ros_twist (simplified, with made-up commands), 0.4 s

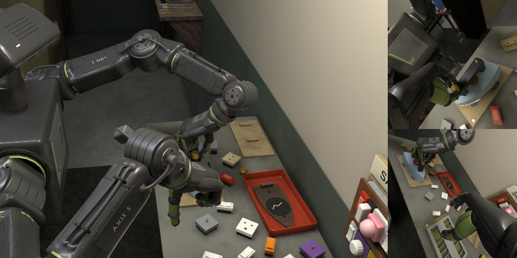R 378 -277 212, 0 0 -100, 82 57 0, 68, tips 15 5 125, 24 88 126, 6 88 126, -10 40 66, -21 39 59. L 436 15 126, 0 0 -100, 92 -40 0, 15, tips 16 -30 124, 24 -61 126, 6 -60 125, -10 -43 56, -22 -41 51. Base. Camera 271 -856 782, 15 82 -55, 99 -16 3

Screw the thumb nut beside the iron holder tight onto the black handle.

right_twist: {linear: {x: 0.000, y: 0.001, z: 0.000}, angular: {x: 0.00, y: 0.00, z: 0.00}}
right_gripper: {position: 0.068}
right_thumb: {thumb_x: 0.000, thumb_y: 0.000, thumb_z: 0.000}
right_index: {index_x: 0.000, index_y: 0.000, index_z: 0.000}
right_middle: {middle_x: 0.000, middle_y: 0.000, middle_z: 0.000}
right_ring: {ring_x: 0.000, ring_y: 0.000, ring_z: 0.000}
right_little: {little_x: 0.000, little_y: 0.000, little_z: 0.000}
left_twist: {linear: {x: 0.002, y: 0.000, z: 0.000}, angular: {x: 0.00, y: 0.00, z: -0.27}}
left_gripper: {position: 0.001}
left_thumb: {thumb_x: 0.000, thumb_y: 0.000, thumb_z: 0.000}
left_index: {index_x: 0.000, index_y: 0.000, index_z: 0.000}
left_middle: {middle_x: 0.000, middle_y: 0.000, middle_z: 0.000}
left_ring: {ring_x: 0.000, ring_y: 0.000, ring_z: 0.000}
left_little: {little_x: 0.000, little_y: 0.000, little_z: 0.000}
cmd_vel: {linear: {x: 0.000, y: 0.000}, angular: {z: 0.000}}
